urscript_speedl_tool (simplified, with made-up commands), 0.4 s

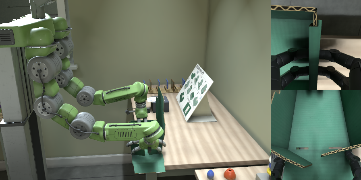R 41 787 1284, -9 75 65, 100 6 7, 126, tips 18 -93 134, 18 94 134, -18 70 146, -18 -69 148. L 27 801 1526, 5 100 4, -7 -3 100, 6, tips 18 7 125, 18 -15 128, -18 -16 127, -18 6 129. Base. Camera 1599, -1 34 94, 100 2 0

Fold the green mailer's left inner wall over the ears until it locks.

right: speedl(in_tool([-0.031, 0.001, -0.045, -0.10, -0.33, -0.03]), a=5)
right: rq_move(0)
right: set_thumb([0.000, -0.018, -0.014])
right: set_index([0.000, 0.027, -0.019])
right: set_middle([0.000, 0.068, -0.038])
right: set_ring([0.000, -0.064, -0.039])
left: speedl(in_tool([0.000, -0.001, 0.000, 0.00, 0.00, 0.00]), a=5)
left: rq_move(255)
left: set_thumb([0.000, 0.000, 0.000])
left: set_index([0.000, -0.003, 0.004])
left: set_middle([0.000, 0.001, -0.003])
left: set_ring([0.000, 0.000, 0.000])
set_base([0.000, 0.000, 0.000])
